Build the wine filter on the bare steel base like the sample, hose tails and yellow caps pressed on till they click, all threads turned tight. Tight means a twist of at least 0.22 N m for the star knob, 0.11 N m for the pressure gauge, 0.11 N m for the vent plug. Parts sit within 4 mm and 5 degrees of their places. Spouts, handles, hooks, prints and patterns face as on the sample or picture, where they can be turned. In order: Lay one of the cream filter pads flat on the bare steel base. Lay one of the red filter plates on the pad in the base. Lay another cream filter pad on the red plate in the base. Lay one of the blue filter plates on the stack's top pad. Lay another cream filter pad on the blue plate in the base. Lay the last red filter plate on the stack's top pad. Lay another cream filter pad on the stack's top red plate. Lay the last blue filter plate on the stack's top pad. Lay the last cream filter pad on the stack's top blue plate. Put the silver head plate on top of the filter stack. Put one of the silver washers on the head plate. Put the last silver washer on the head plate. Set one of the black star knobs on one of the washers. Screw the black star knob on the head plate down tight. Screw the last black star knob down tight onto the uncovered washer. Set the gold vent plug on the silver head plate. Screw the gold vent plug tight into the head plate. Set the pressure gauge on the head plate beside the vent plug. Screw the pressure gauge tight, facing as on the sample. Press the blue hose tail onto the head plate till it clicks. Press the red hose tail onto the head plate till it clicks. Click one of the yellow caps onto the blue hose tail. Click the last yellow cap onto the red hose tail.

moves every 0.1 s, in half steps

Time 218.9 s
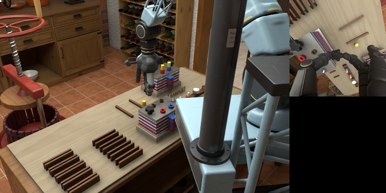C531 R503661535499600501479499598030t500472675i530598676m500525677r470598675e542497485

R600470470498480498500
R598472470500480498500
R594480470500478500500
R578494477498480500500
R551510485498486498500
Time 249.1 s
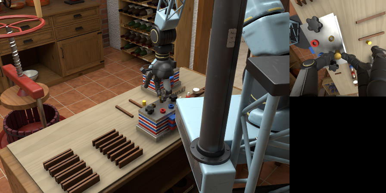C531 R515664525499600500462499593018t500478675i530607670m500519677r470606671e541492478

R500500498500594500500i500492504
R500500498500594498500
R500500498500594498500r500495502
R500500498500592500500i500496501
R500500498500592500500
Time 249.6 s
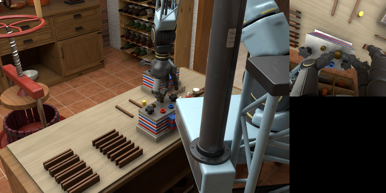C531 R515664525499600501556500583018t500478675i530597675m500520677r470596675e530493473

R500500498500572500500t500512496i500498501m500481493
R500500498500534500500
hold
Rt500510496m500482493
Rm500483494
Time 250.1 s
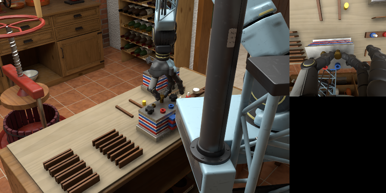C531 R515664525499600501580500560019t500478675i530595676m500520677r470595676e526493470

Rt500505498m500491497
Rt500500501m500499500
Rt500499500m500501500
R500500498500498500500
R500500500500478500500t500499500
R500500500500442500500t500498500m500500499
R500500500500416500500m500501500
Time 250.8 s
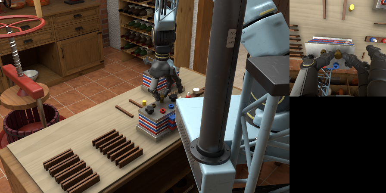C531 R515664524499600501566500575023t500476676i530595676m500523678r470595676e528493471

R500500500500406500500
R500500500500406500500m500501500
R502500500500406500500
R502498500500406500500t500499500i500506497r500505497
R500498500498408500500t500498500i500516491r500516492
